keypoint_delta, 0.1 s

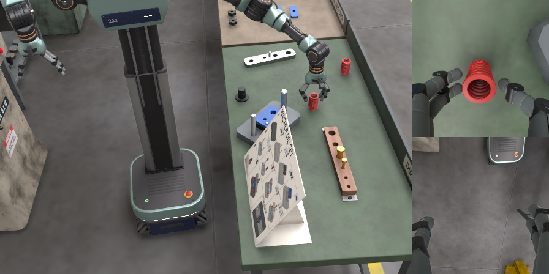R -660 998 1387, 0 100 0, 99 0 14, 126, tips 0 -75 146, 12 74 147, -12 74 147. L 372 1377 1618, 1 100 -1, -99 1 -13, 49, tips 0 34 145, 12 -33 146, -12 -33 147. Base. Camera 2358, -5 70 71, 100 7 0

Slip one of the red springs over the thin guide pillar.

R500500500i500500500m500500500 L499513500497500500506499501t500500500i500499500m500500500 B500500500
